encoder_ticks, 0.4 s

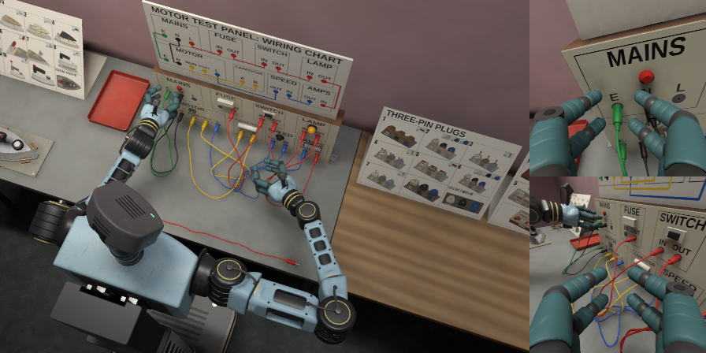R joints 64 98 -81 129 164 -22 2, 450 -207 209, 55 78 -29, 82 -58 -1, 22, tips 19 -19 131, 19 19 131, -19 19 131, -19 -20 131. L joints 13 8 -21 121 -20 -64 106, 594 166 197, 95 7 -29, 1 -98 -21, 36, tips 19 26 131, 19 -26 131, -19 -23 129, -19 21 129. Torso joints 662. Base. Camera -172 -384 1682, 38 10 -92, 32 -95 2
2775,3159,1127,3513,3918,1802,2066,22,19,-19,131,19,19,131,-19,19,131,-19,-20,131,2195,2144,1813,3426,1824,1318,3249,36,19,26,131,19,-26,131,-19,-23,129,-19,21,129,662,0,0,2048

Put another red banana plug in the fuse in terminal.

2774,3158,1128,3513,3915,1803,2069,22,19,-20,131,19,20,131,-19,20,131,-19,-20,131,2128,2283,1925,3585,2158,1324,3147,36,19,26,131,19,-26,131,-19,-26,131,-19,27,131,662,0,0,2048
